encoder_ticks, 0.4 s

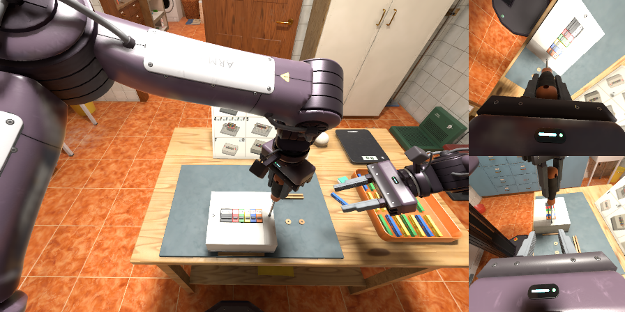R joints 121 95 -126 112 -60 51 -149, 380 -262 233, 1 86 -51, 100 -1 1, 46. L joints 121 -6 -107 90 -69 31 133, 402 -107 239, 0 0 -100, 81 58 0, 33. Torso joints 751. Base. Camera 133 -2 651, 67 1 -74, 1 -100 0
3429,3128,615,3327,1363,2623,347,46,3426,1977,832,3074,1259,2398,3563,33,751,0,0,2048

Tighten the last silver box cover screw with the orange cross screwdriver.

3428,3127,614,3326,1364,2623,347,46,3500,1966,759,3111,1383,2451,3056,0,751,0,0,2048
